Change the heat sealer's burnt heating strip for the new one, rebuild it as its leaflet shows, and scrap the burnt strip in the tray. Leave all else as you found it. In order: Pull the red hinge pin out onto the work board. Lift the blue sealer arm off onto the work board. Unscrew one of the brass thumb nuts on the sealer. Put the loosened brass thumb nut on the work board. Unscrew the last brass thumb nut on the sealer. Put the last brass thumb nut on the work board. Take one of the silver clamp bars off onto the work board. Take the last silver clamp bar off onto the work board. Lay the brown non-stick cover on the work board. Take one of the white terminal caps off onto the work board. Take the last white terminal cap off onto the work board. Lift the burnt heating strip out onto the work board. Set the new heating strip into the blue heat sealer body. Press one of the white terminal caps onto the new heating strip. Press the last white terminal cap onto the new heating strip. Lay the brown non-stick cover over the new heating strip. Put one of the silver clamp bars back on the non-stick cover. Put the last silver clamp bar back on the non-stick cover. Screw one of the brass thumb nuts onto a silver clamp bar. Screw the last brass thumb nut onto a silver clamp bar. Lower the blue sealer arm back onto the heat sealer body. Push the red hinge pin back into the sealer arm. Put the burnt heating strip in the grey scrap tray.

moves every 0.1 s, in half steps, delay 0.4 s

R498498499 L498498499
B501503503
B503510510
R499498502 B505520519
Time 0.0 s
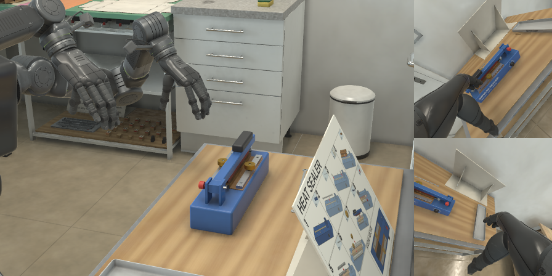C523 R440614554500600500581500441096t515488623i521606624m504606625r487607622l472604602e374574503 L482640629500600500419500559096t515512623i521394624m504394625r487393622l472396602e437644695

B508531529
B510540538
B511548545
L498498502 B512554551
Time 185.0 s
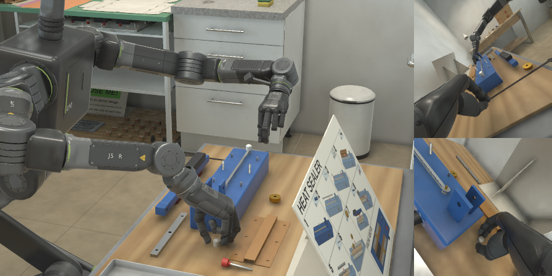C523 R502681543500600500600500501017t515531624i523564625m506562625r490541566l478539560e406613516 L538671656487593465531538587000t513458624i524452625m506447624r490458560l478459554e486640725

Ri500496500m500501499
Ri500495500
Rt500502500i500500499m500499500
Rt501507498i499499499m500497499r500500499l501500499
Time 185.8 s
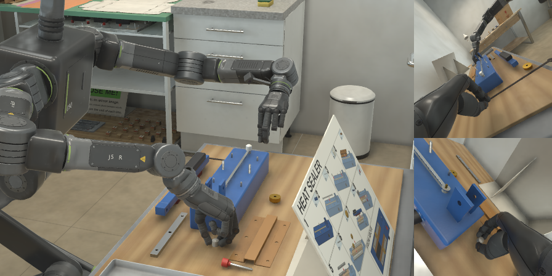C523 R502682543500600500600500501011t515532624i524555625m507559625r490541566l478539560e406613516 L538671656487593465531538587000t513458624i524452625m506447624r490458560l478459554e486640725

R502426520t500510497
R501440518m500494498r500500497l500500498
R500454516t501510497r500501497l500500498
R501454518e505480501
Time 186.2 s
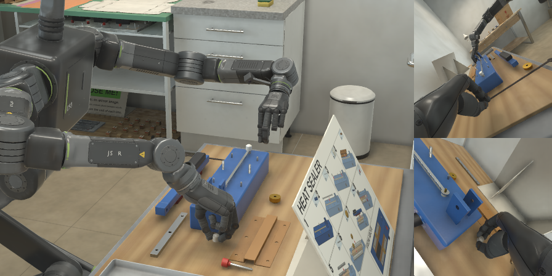C523 R502678543500600500600500501008t515534624i523557625m506558625r490540563l479539557e405613516 L538671656487593465531538587000t513458624i524452625m506447624r490458560l478459554e486640725

R501448521t501511497r500501498l500501498
R501450521m500494497r500501498
R501452521
R501458521t501512496i499495498r500501499l500501499
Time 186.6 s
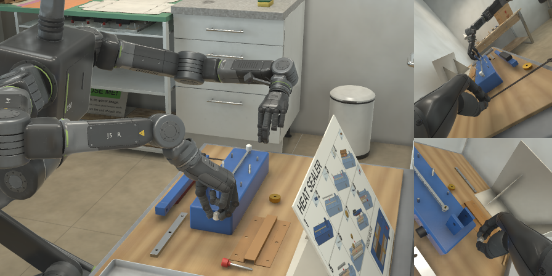C523 R503666546500600500600500501007t515535624i523555625m506557625r490540559l479539554e405610516 L538671656487593465531538587000t513458624i524452625m506447624r490458560l478459554e486640725

R502460522r500501499
R503464528t501513496l500501499
R504472535
R503484540m499493497
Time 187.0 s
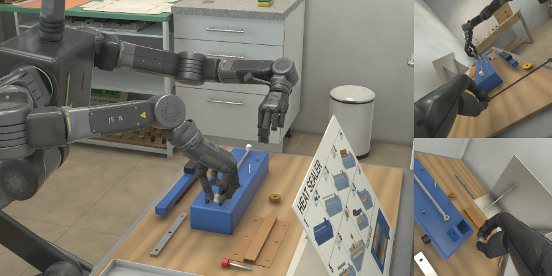C523 R503657550500600500600500501007t515534624i523555625m506557625r490542557l478540552e406607517 L538671656487593465531538587000t513458624i524452625m506447624r490458560l478459554e486641725

R503494545i499494498
R504498551
R504498551t501514495m500493496e531482514
R504498546
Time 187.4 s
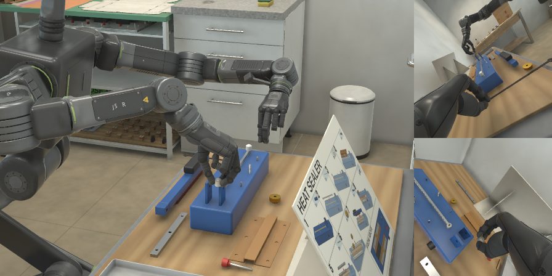C523 R504651555500600500600500501007t515535624i524555625m507557625r490542556l478541551e409604518 L538671656487593465531538587000t513458624i524452625m506447624r490458560l478459554e486641725

R505502544
R504512551m499492497
R504518551 Li500499500
R502520536
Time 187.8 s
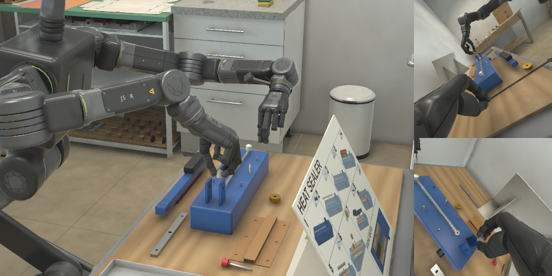C523 R505650563500600500600500501006t515535624i524555625m506557625r490542556l478542551e414602520 L538671656487593465531538587000t513458624i524452625m506447624r490458560l478459554e486641725

R501524518
R500534512
R499534510
hold
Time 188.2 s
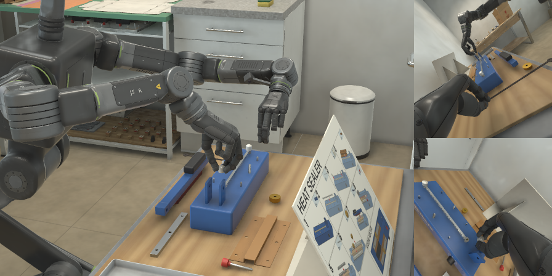C523 R506653573500600500600500501006t515535624i524555625m506557625r490542556l478542551e420600522 L538671656487593465531538587000t513458624i524452625m506447624r490458560l478459554e486640725

hold
hold
hold
hold
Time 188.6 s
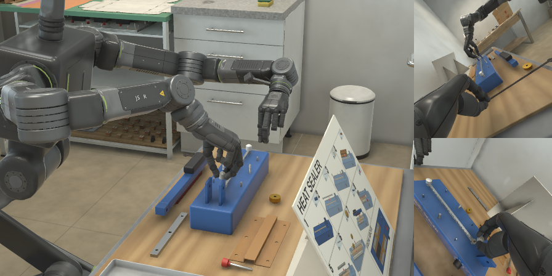C523 R506659575500600500600500501006t515535624i524555625m506557625r490542556l478542551e422602523 L538671656487593465531538587000t513458624i523452625m506447624r490458560l478459554e486640725

hold
Li501498500
R497498499
R499500498
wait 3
R497502502501500497500
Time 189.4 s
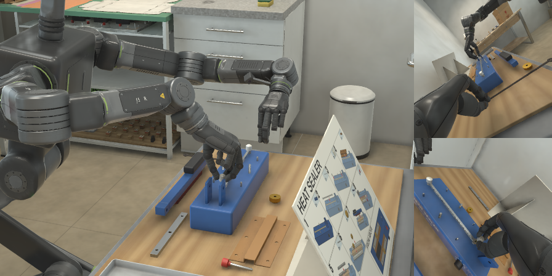C523 R506659575500600500600500501006t515535624i524555625m506557625r490542556l478542551e422603523 L538671656487593465531538587000t513458624i524452625m506447624r490458560l478459554e486640725

R496508505500500496500
R497512502500500496500m500492496
R498514501e504498502
R498516501e503502501
R498514504e505504501
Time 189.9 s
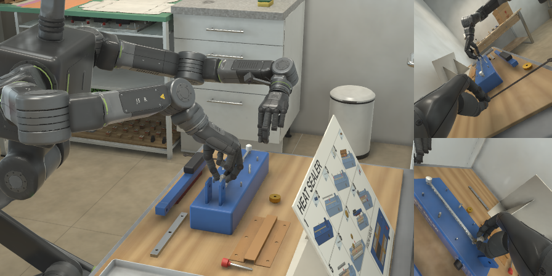C523 R507660575500600500600500501006t515535624i524555625m506557625r490542556l478542551e422603523 L538671656487593465531538587000t513458624i524452625m506447624r490458560l478459554e486640725

R498508501e502506499
R498502501
hold
hold
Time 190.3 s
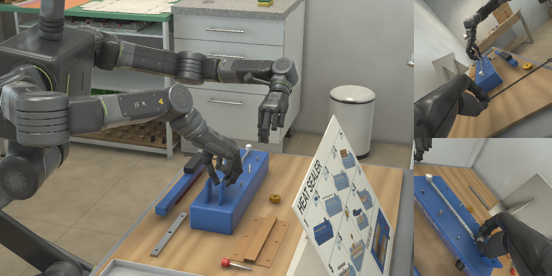C523 R506663575502600500600498501006t515535624i524555625m506557625r490542556l478542551e422603522 L538671656487593465531538587000t513458624i524452625m506447624r490458560l478459554e486640725

hold
Rt500507498i499497499m500496498
R498496501t500499500i500499500m500499500
R498494501i500501500m500501500
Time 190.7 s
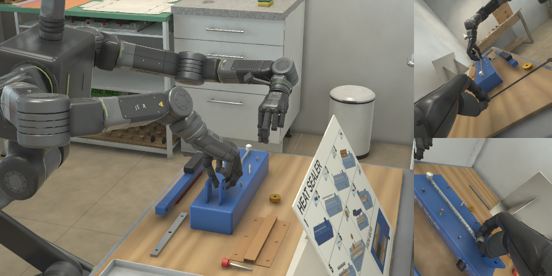C523 R506664576502600500600498501006t515535624i524555625m506557625r490542556l478542551e422604522 L538671656487593465531538587000t513458624i524452625m506447624r490458560l478459554e486640725

R498492501t500499500i500502500m500502500
R498490501498500501500t500499500i500503500m500502500
R497486499499500503500t500498500m500502500
R498482501500498504500
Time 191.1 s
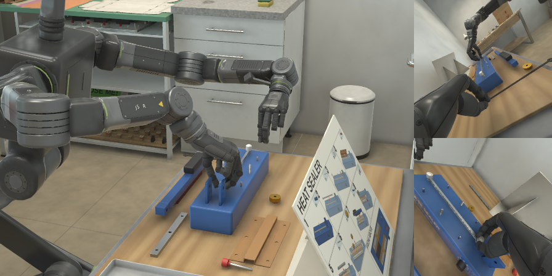C523 R506664576502600500600498501008t515534624i524556625m506557625r490542556l478542551e422604522 L538671656487593465531538587000t513458624i524452625m506447624r490458560l478459554e486640725

R498480501t500503500i500498500m500497500r500498510l501498509
R498484501t500505500i500495500m500495500
R498490501
Rt500505500i500495500m500495500
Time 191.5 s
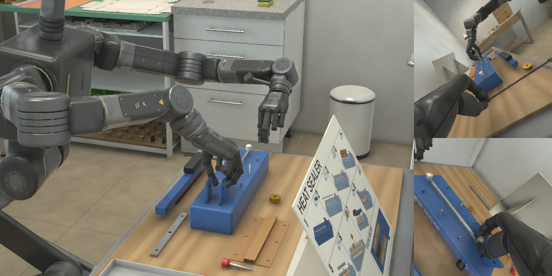C523 R506663575501600500600499501012t515532624i524558625m506560625r490542556l478542551e422604523 L538671656487593465531538587000t513458624i524452625m506447624r490458560l478459554e486640725

R498498501t500504500i499495500m500495500
R498502501t500504500m500495500
R498504501t500504500
R498508501m501500500 Li500498500
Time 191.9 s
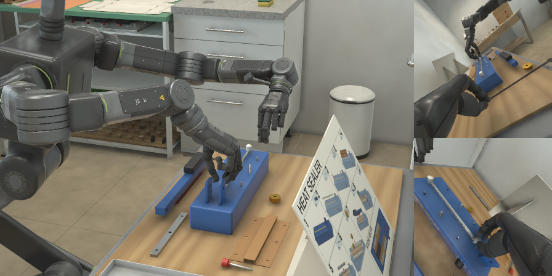C523 R506660575500600500600500502005t515535624i524555625m506556625r490540565l479539559e422603523 L538671656487593465531538587000t513458624i524452625m506447624r490458560l478459554e486640725

R498510501t501505498i500497499m500497499r500500499l500500499
R497514502t501511496i499494498m500495498r500500497l500500497
R497516502
R497514502t501512496i498495498r500500497
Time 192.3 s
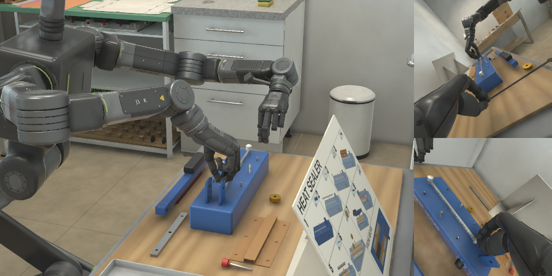C523 R506661575500600500600500502000t515540624i523551626m506551625r490540566l479539560e422603523 L538671656487593465531538587000t513458624i524452625m506447624r490458560l478459554e486640725

Rt501513495i498493497m499496498r500500497l501501498
R495508503t501514495l501501498
R497502502r500500498 Li501498500
R497494502t501507497i499498499m500501500r499500500l501500500
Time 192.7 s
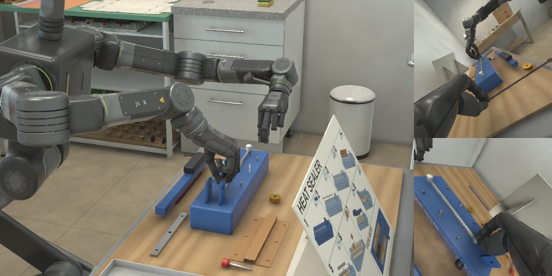C523 R506662575501600500600499501000t515541624i524549625m506548624r490540563l479540557e422603523 L538671656487593465531538587000t513458624i523452625m506447624r490458560l478459554e486640725

R497490502t500497499i500507500m501509501r500500502l500499502 Lt501497499
R498488501t500489501i500513501m501514502r500500504l500499504
R498490501t500489501m501513501
R498496501t500491501i500509500
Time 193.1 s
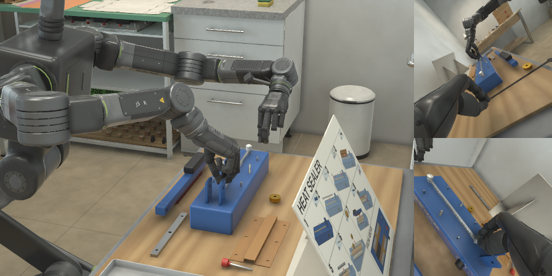C523 R506662575500600500600500502000t515542624i524549625m505548624r490541561l479540555e422603523 L538671656487593465531538587000t513458624i523452625m506447624r490458560l478459554e486641725

R498500501m500503500r500500502l500500501
R497508502
R497514502
R497516502
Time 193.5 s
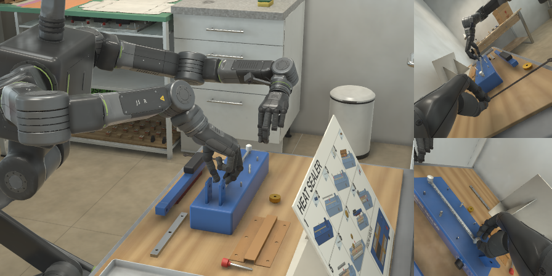C523 R506661575500600500600500502011t515534624i524560626m506560625r490540564l479539558e422603523 L538671656487593465531538587000t513458624i524452625m506447624r490458560l478459554e486640725

R498512501t500503500i500498500m500497500e503500501
R498508501t500504500i500496500m500495500e504496502
R498504501t500504500i500496500m500495500
Rt500504500i500495500m500495500
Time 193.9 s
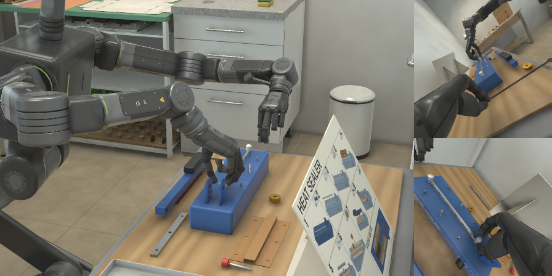C523 R506662576500600500600500502018t515530624i524563625m506563625r490540566l479539559e422604523 L538671656487593465531538587000t513458624i524452625m506447624r490458560l478459554e486640725

R498502501t500504500i500495500m500501500
R498500501t500499500i499495500
R497498502t500503499i499499500m500497499
R498492501t501508497i499497498m500493497r500500498l500500498
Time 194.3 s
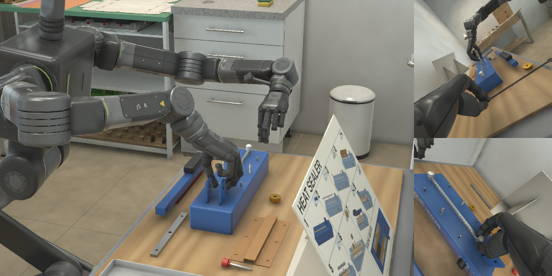C523 R506664575500600500600500502011t515534624i524560625m506560625r490540566l479539559e423604523 L538671656487593465531538587000t513458624i524452625m506447624r490458560l478459554e486640725

R497490499t501510497m500493498r500500497
R498488501i499496498l501500497
R498490501499500498500t501510497i498495498r500500497
Rt500511497i498494498m499493497r500500497l501501498
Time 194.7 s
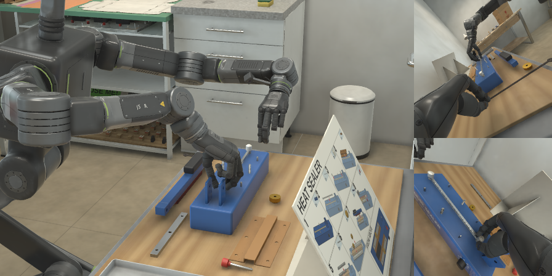C523 R506665576500600500600500502010t515534624i524558626m506560626r490540566l479539559e423604523 L538671656487593465531538587000t513458624i524452625m506447624r490458560l478459554e486640725

Rt501512496i498493498m499492496l500500498
R498492501r500500497l500500498
Rl500500498
Rr500501497l500501498
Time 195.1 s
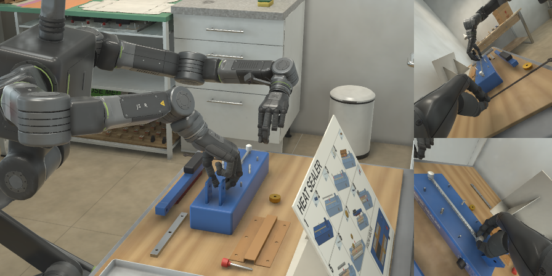C523 R506664575500600500600500502008t516536624i524558625m507559626r490540563l479539557e422604523 L538671656487593465531538587000t513458624i524452625m506447624r490458560l478459554e486640725

hold
Rt500512496l500501498
Rt500506498i500497499m500496498l500500499
R498490501t501500500i500499500m500499500r500499501l500499501
Rt500499500i500501500m500501500
Rt500499500i499502500m500502500
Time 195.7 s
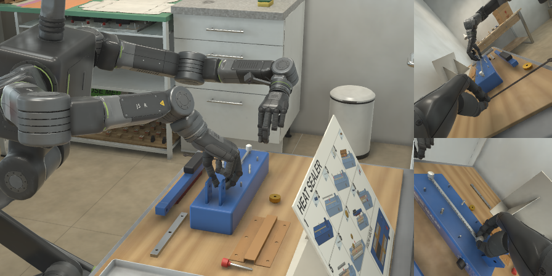C523 R506664575500600500600500502007t516536624i523558626m506559626r491541558l479541552e422604523 L538671656487593465531538587000t513458624i524452625m506447624r490458560l478459554e486640725

R497490502t500498500i499503500m500503500 Lt501496499
R498482501t500497500i500503500m500503500
R498472501t500493500i500506500m500506500r500500502l500500502
R498470501r500500504 Li500498500
R497474502t499496500r500499503 Lm500501500
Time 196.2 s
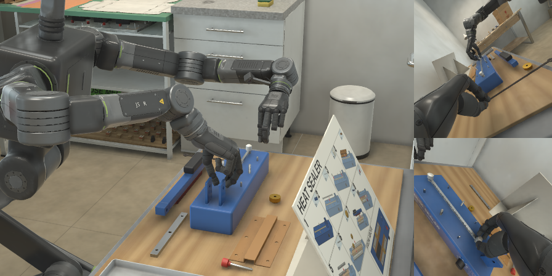C523 R506663575500600500600500502010t516535624i524559626m506560626r491540559l478540553e422603523 L538671656487593465531538587000t513458624i524452625m506447624r490458560l478459554e486640725

Rr500500502l500500502
Rm500500499r500500502
Rt500499500
Ri501500500r500500502l500500502
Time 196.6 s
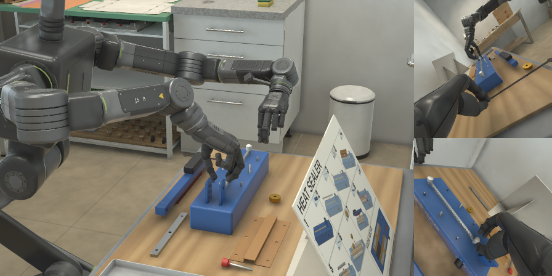C523 R506659575500600500600500502021t516529624i523565626m506565626r491540561l478540555e422602523 L538671656487593465531538587000t513458624i524452625m506447624r490458560l478459554e486640725

Rr499501503l501499503
Li501498500
Lt501497499
hold
hold
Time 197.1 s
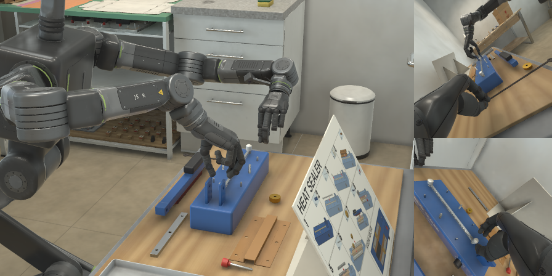C523 R506657575500600500600500502024t515527624i523566626m506566625r491540564l478540557e422601523 L538671656487593465531538587000t513458624i523452625m506447625r490458560l478459554e486640725

R498496501t500496501i499506501m500497498
Rt499484502i497519502m499484486
Rt500471501i496531500m499479470
Rt500467498i493532497m500482459
Rt501475497i494521496m501493465
Rm501498483
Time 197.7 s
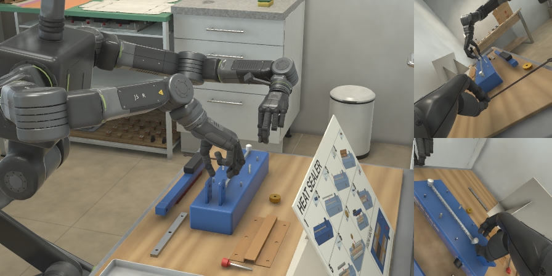C523 R506657575500600500600500502025t515527624i524567626m506566624r490541566l479539560e422601523 L538671656487593465531538587000t513458624i524452625m506447625r490458560l478459554e486640725

Rm501499494
R498498501m500500497
R499496498500502500500t500502501i499498501
R504484491502504499500t500508501i499492501
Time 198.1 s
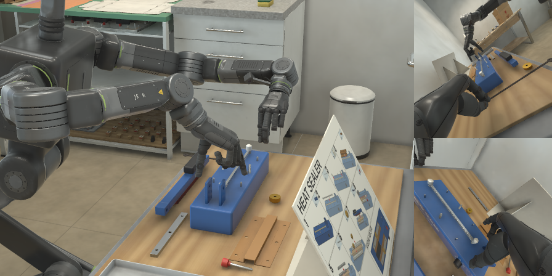C523 R506657575500600500600500502066t515493624i517603625m506543582r490541566l479539560e422601523 L538671656487593465531538587000t513458624i524452625m506447625r490458560l478459554e486640725

R509472483502506499500t500513501i500489501
R512470481503506501500t500513501i500488500
R512472481503506501500i500487491
R522460466506512499500t500504499i500487485
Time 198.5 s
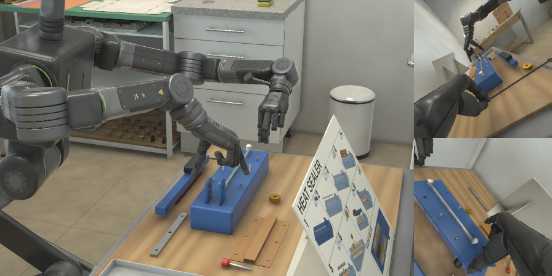C523 R506657575500600500600500501071t515488623i516605624m506543575r490541566l479539560e422601523 L538671656487593465531538587000t513458624i524452625m506447625r490458560l478459554e486640725

R533444446508518498500t500501497i501488484e494486501 Lt501496499
R542430429510522497500t500504493i501490490e498482504
R546424424512524497500t500510486i501490496e507482508
R547422421511524496500t501511483i501494499e510484508
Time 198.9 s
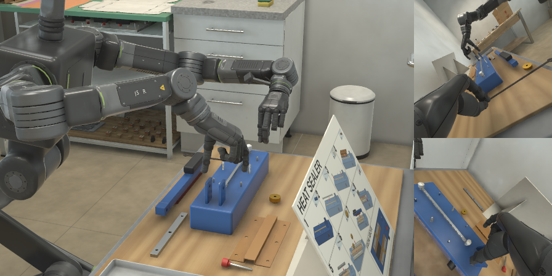C523 R508653572500600502600500497048t515503626i515589624m506543574r490541566l479539560e421600523 L538671656487593465531538587000t513458624i524452625m506447625r490458560l478459554e486640725

R547424421511526496500t501510487i501495500e516484511
R543448428509524495500t501509494e519488512
R538472438509520495500
R523516463505512497500t499502500i500496499m500500499r500500499l500500499
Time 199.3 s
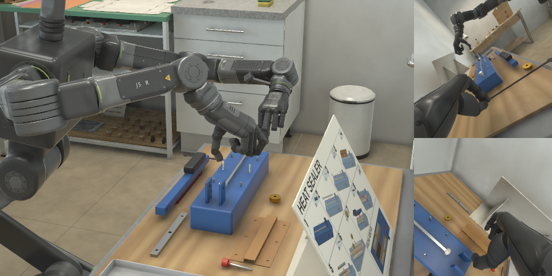C523 R516641560502600508599499484035t516509619i516573608m506543574r490541566l479539560e420598523 L538671656487593465531538587000t513458624i524452625m506447625r490458560l478459554e486641725

R507548484t500499500i499500500m501500500r500499500l500501500
R499570498t500501500m501500500
R498576501t501504500i500502501m500500501
R499576503t500504499i500496499m499500499r500501499l500500499
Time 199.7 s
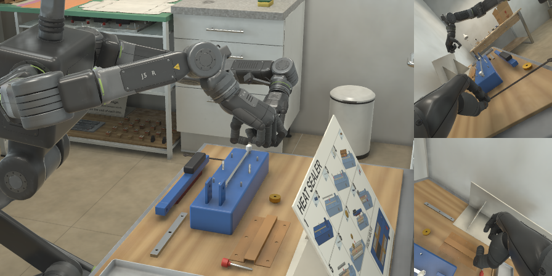C523 R525631546506599515595499469020t517521606i517569608m506543574r490541566l479539560e423595525 L538672656487593465531538587000t513458624i524452625m506447625r490458560l478459554e486641725

R498574504t500501500i500500501m499500500r500501500l500499500e502522496
R497572502t500501500i500501500e503518498
R497572502i500502500
R497576502
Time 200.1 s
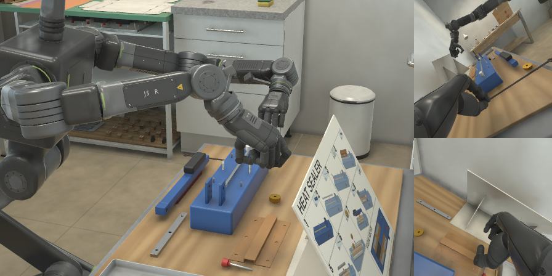C523 R526642544507599516594498467018t517523606i517569608m507543574r490540566l479540560e423600523 L538671656487593465531538587000t513458624i524452625m506447625r490458560l478459554e486641725

R498574501
R498572501
R498572501
R499566503e514522504
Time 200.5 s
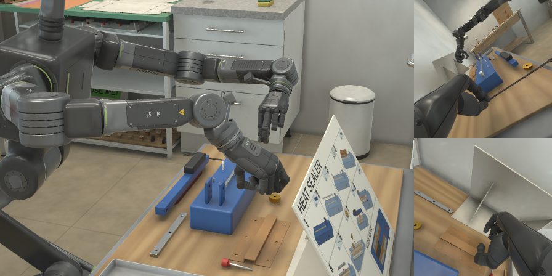C523 R526657544507599516594498467016t517525606i517568608m506543574r490541566l478539560e423605523 L538671656487593465531538587000t513458624i524452625m506447625r490458560l478459554e486640725

R499554503e512514505
R498532501
hold
hold
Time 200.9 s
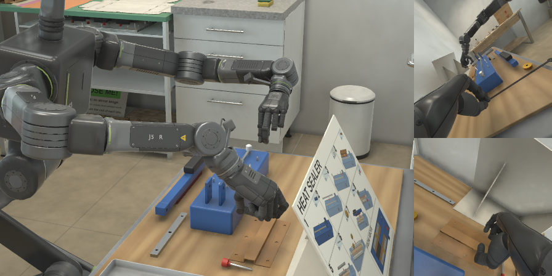C523 R526672544507599516594498467016t517525606i517568607m506543574r490541566l478539560e424610522 L538671656487593465531538587000t513458624i524452625m506447625r490458560l478459554e486640725

hold
hold
R499510503500502500500
R498522504500504500500
